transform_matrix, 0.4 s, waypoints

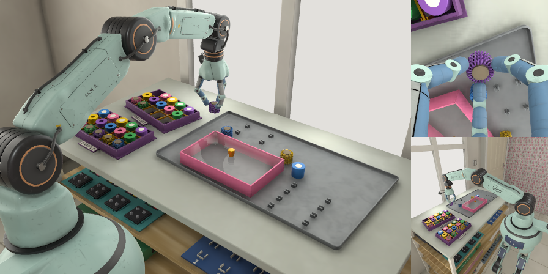R 51 -688 87, 1 -1 -100, -81 -59 0, 33, tips 0 -23 147, 21 13 147, -21 13 146. Base. Camera -785 312 737, 56 -64 -52, -76 -65 -2
matrix: 0.592 -0.806 0.010 0.051 -0.806 -0.592 -0.007 -0.688 0.011 -0.004 -1.000 0.087; gripper: 0.033; thumb: 0.000 -0.023 0.147; index: 0.021 0.013 0.147; middle: -0.021 0.013 0.146
base: 0.000 0.000 0.000

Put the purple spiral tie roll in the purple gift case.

matrix: 0.814 -0.580 0.013 0.200 -0.581 -0.814 0.005 -0.618 0.008 -0.012 -1.000 0.090; gripper: 0.017; thumb: 0.000 -0.019 0.145; index: 0.017 0.009 0.144; middle: -0.017 0.010 0.144
